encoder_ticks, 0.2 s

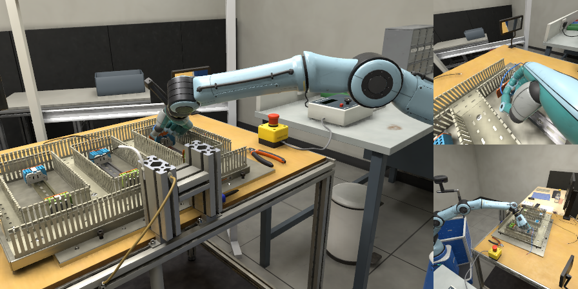R joints -87 34 25 42 -52 61 135, 456 922 71, 16 62 -76, 97 -26 -1, 0, tips 21 48 128, 23 61 129, 8 54 75, -12 51 67, -26 50 61. Camera -552 633 436, 93 9 -36, 9 -100 -3
1063,2434,2327,2528,1452,2737,3585,0,21,48,128,23,61,129,8,54,75,-12,51,67,-26,50,61

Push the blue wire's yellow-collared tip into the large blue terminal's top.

1064,2439,2322,2524,1456,2741,3577,0,23,67,117,26,45,118,8,53,76,-12,51,67,-25,50,61
